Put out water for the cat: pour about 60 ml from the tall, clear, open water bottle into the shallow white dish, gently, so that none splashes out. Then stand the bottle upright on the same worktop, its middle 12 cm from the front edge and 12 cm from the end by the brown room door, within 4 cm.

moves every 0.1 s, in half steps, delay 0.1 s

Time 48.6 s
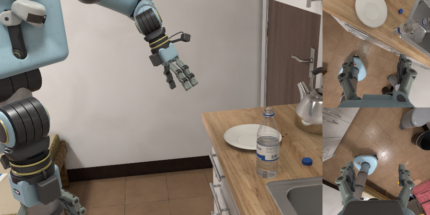C521 R443611384499600500435499424104e387580433 L510596536540591490544471415104e475544621

hold
L510506492501502496500
L522520478501506492500
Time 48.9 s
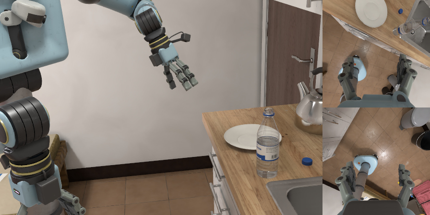C521 R443611384499600500435499424104e387580433 L511597535541591489543471414104e473548620

L535534462504510489500
L545544451507512483500
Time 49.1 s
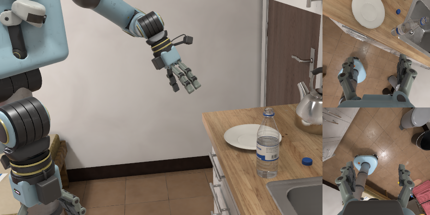C521 R443611384499600500435499424104e387580433 L514600532544589489539470413104e464565612

L553552443508514479500
L562556438511518474500
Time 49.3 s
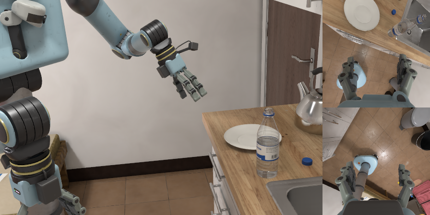C521 R443612384499600500435499424104e387580434 L520605526549586489533470410104e455580599

L566558437514520470500
L566558439516520468500
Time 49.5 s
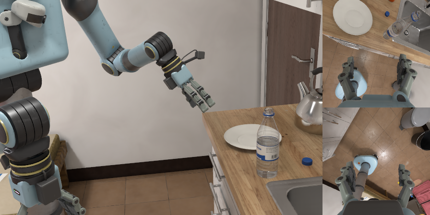C521 R443612384499600500435499424104e387580433 L527611520557582490523472407104e448588585

L565554443516518468500
L562546450516518468500
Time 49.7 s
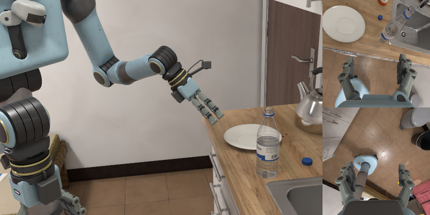C521 R443612384499600500435499424104e387580434 L534617514564576491515476404104e443592575

L557538457516518466500
L549532464518518467500
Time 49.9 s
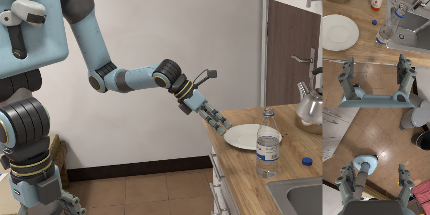C521 R443612384499600500435499424104e387580433 L541622509572569491506481402104e441594568

L544528471520516469500
L540520479520514469500
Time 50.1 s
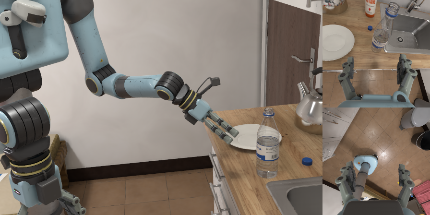C521 R443612384499600500435499424104e387580433 L545625506578561491499488401104e441594563

L533514486517512473500
L522508492514510478500
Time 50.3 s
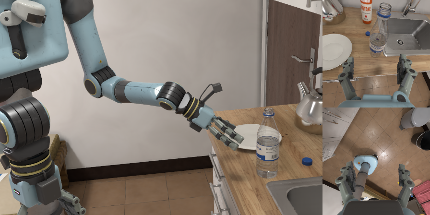C521 R443612384499600500435499424104e387580433 L549626504584554492494495400104e440595561

L513504496511506486500
L504502499505504493500
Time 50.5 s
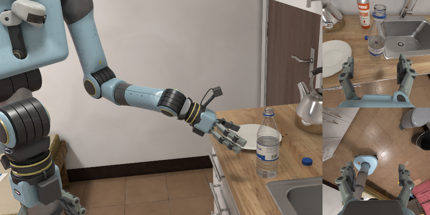C521 R443612384499600500435499424104e387580433 L551627504586550492491499400104e440595559

L502500500
hold
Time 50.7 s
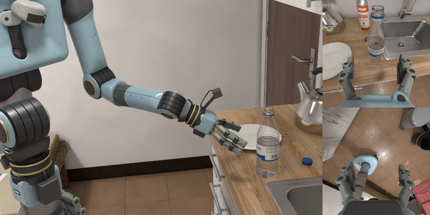C521 R443612384499600500435499424104e387580433 L551627503587549491490500400104e440595560

L500498502
L504502501500500500492
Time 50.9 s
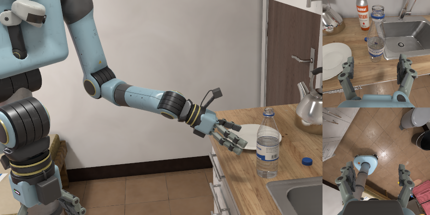C521 R443612384499600500435499424104e387580433 L551627504587549491490500400104e440595560

L516510499
L533518498499500504500
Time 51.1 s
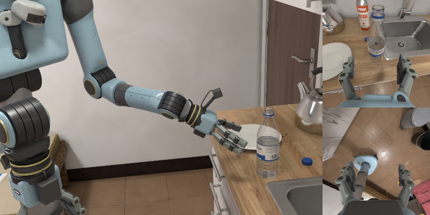C521 R443612384499600500435499424104e387580433 L552628503587549491490500400096e441595559

L543526496501500506500
L552528495501500506500
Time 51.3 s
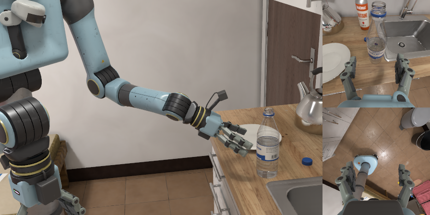C521 R443612384499600500435499424104e387580433 L557631503586551492490500400096e446594558

L554532496501500508500
L554530496
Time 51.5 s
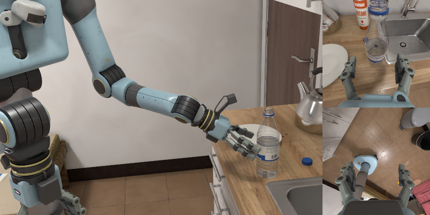C521 R443612384499600500435499424104e387580433 L563634502585553492490500400096e452592555

L552530495499500504500
L543526496500500502488
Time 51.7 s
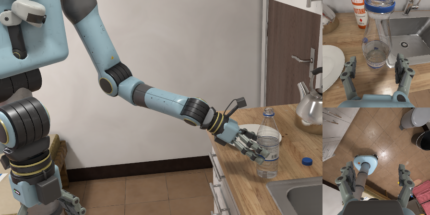C521 R443612384499600500435499424104e387580433 L568637502584554492490500400096e457590552

L533518498
L521512498
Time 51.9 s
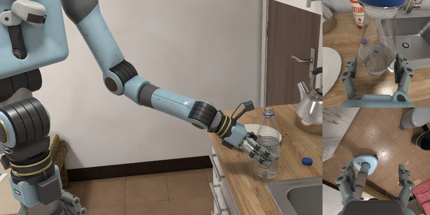C521 R443612384499600500435499424104e387580433 L572640501584554492490500400084e461589550

hold
hold
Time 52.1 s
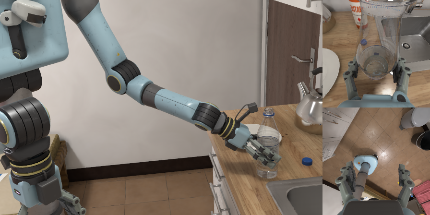C521 R443612384499600500435499424104e387580433 L574640501584554492490500400084e462588549

L498500500500500500471
hold
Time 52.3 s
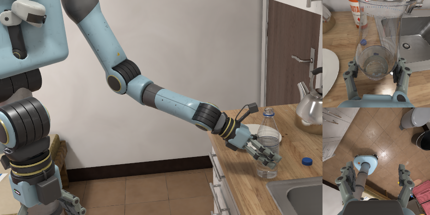C521 R443612384499600500435499424104e387580433 L574640501584554492490500400078e462588549

hold
hold
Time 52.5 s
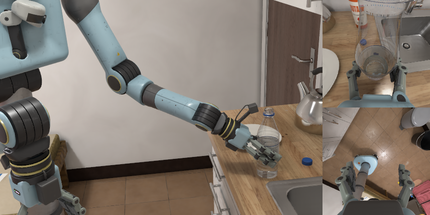C521 R443612384499600500435499424104e387580433 L574640501584554492490500400061e462588549

hold
hold
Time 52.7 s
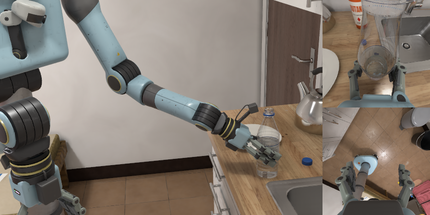C521 R443612384499600500435499424104e387580433 L574640501584554492490500400058e462588549

hold
L500500502500500500495
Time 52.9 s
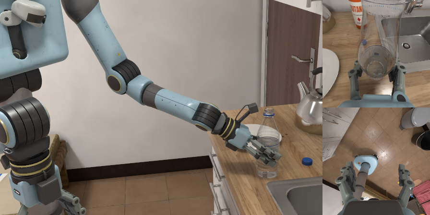C521 R443612384499600500435499424104e387580433 L574640501584554492490500400057e462588549

L500498502
L500494500
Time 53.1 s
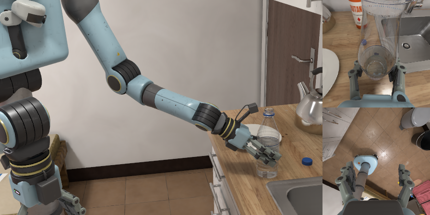C521 R443612384499600500435499424104e387580433 L574640501584554492490500400057e462588549

L500486500
L500474500
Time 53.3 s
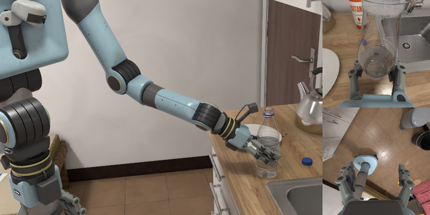C521 R443612384499600500435499424104e387580433 L574640501584554492490500400057e462588550

L500466500
L500462500
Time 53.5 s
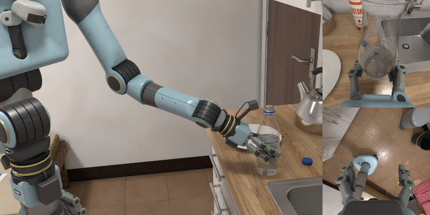C521 R443612384499600500435499424104e387580433 L574636501584554492490500400057e462589551

L500466500
L498478500
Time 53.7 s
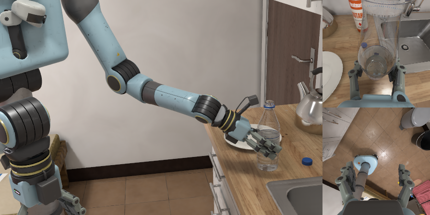C521 R443612384499600500435499424104e387580433 L574633501584554492490500400057e462589551

hold
hold
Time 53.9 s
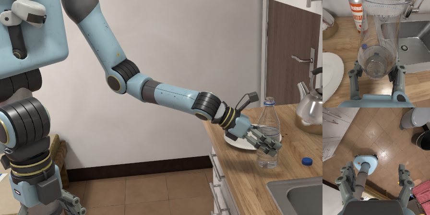C521 R443612384499600500435499424104e387580433 L573632501584554492490500400057e461589552

hold
L500496502495498505500
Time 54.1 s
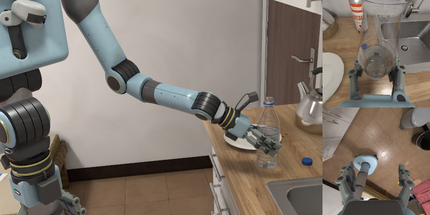C521 R443612384499600500435499424104e387580433 L573632501584554492490500400057e461589552

L498494502490498510500
L495492503485496516500
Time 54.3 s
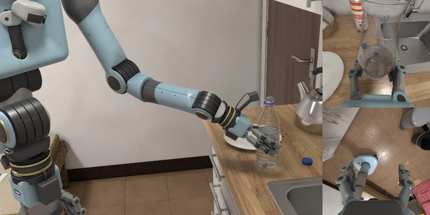C521 R443612384499600500435499424104e387580433 L573631501582557491491496400057e462588552

L491492506480494519500
L486490512476492522500
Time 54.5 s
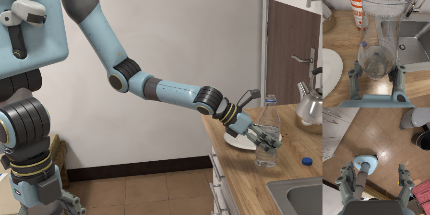C521 R443612384499600500435499424104e387580433 L573631502578562488494489401057e463588555

L481488517471492523500
L478490520471492523500
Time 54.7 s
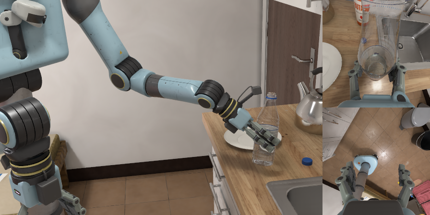C521 R443612384499600500435499424104e387580433 L571630503573567484498479402057e464588559

L473496524471492523500
L471502525471492523500
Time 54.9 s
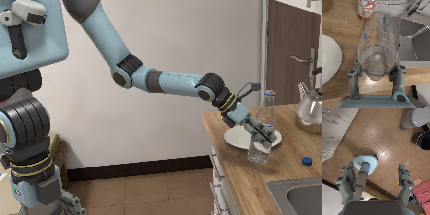C521 R443612384499600500435499424104e387580433 L568630506568571479503469405057e465587564

L471504527469492523500
L469510527469492523500
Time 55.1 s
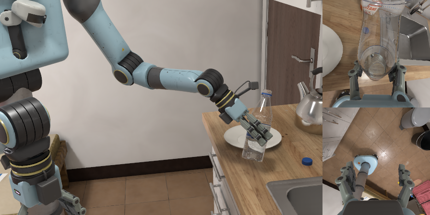C521 R443612384499600500435499424104e387580433 L565630508562573473509459409057e465586571

L468516529470492521500
L468520529470494521500
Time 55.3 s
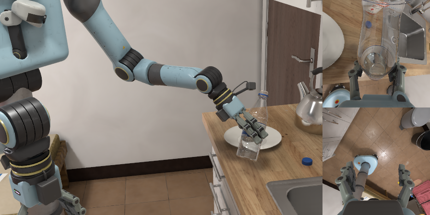C521 R443612384499600500435499424104e387580433 L562632511557575467515451414057e465585577

L468524529470494521500
L469528525469494523500
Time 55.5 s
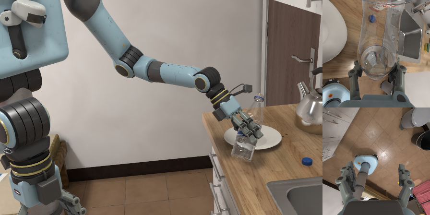C521 R443612384499600500435499424104e387580433 L559635514552575459520443421057e464583583

L469532523468494521500
L472530519468496521500
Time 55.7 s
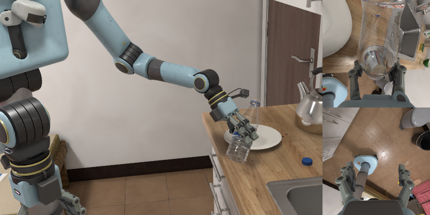C521 R443612384499600500435499424104e387580433 L555638516547574452527436428057e463582588

L475528516468496521500
L480522511468496521500
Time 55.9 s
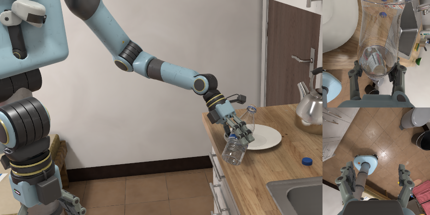C521 R443612384499600500435499424104e387580433 L553641518543571444532430436057e463581591

L485516503470498519500
L490508500472498517500
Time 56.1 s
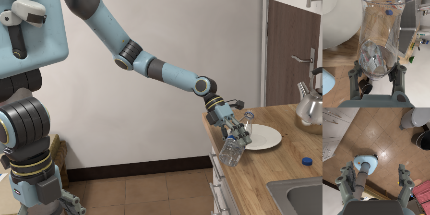C521 R443612384499600500435499424104e387580433 L551643518538567436538426445057e463580592

L492500497475498516500
L495498495479500513500
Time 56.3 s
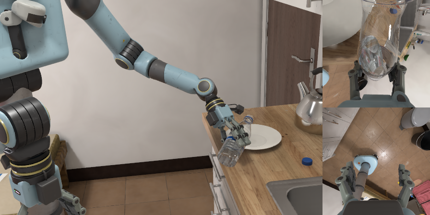C521 R443612384499600500435499424104e387580433 L550644518535563431543423452057e464580592

L497496495486500510500
L498496498489500506500
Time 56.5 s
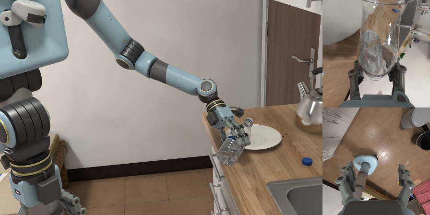C521 R443612384499600500435499424104e387580433 L550644517533560427546422456057e464580591

L498496498491500504500
L498498500493500505500
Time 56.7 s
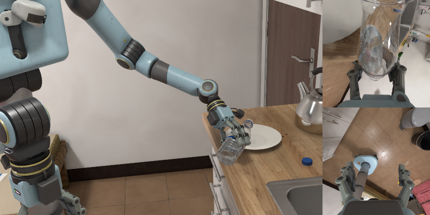C521 R443612384499600500435499424104e387580433 L550644517532558425547422459057e465580591

L498498500495500503500
L498498500495500503500
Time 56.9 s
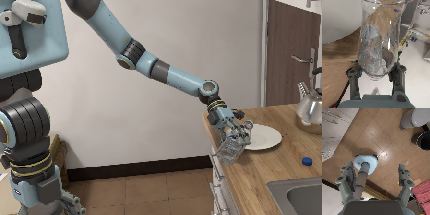C521 R443612384499600500435499424104e387580433 L550644517531557424548422460057e465580590

hold
L500498500498500502500
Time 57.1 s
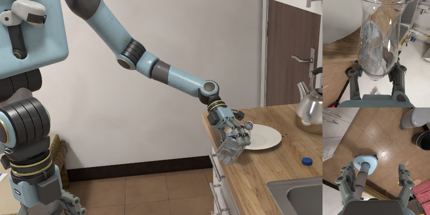C521 R443612384499600500435499424104e387580433 L550644517530557423549422461057e465580590

hold
hold
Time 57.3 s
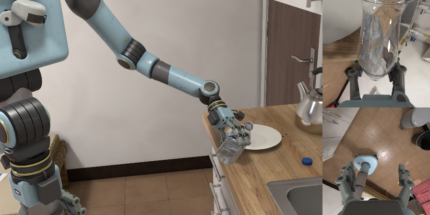C521 R443612384499600500435499424104e387580433 L550644517530556423549422462057e466580590

hold
hold
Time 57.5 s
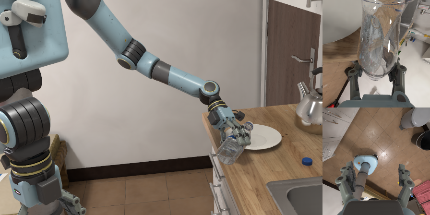C521 R443612384499600500435499424104e387580433 L550644517530556423549422462057e466580590

hold
L498496502
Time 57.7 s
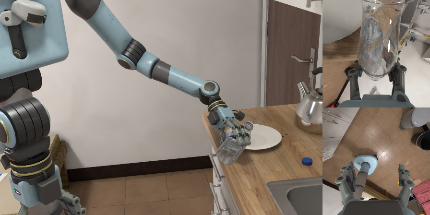C521 R443612384499600500435499424104e387580433 L550644517530556423549422462057e466580590

hold
hold
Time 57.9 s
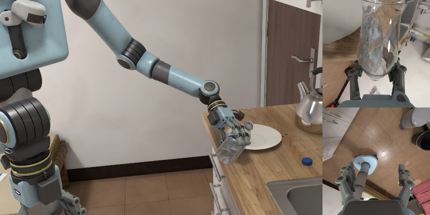C521 R443612384499600500435499424104e387580433 L550643517530556423549422462057e465580590

L498498500
hold
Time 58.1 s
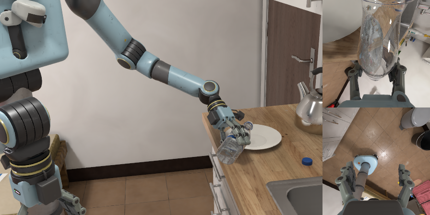C521 R443612384499600500435499424104e387580433 L550643517530556423549422462057e465580590

hold
hold
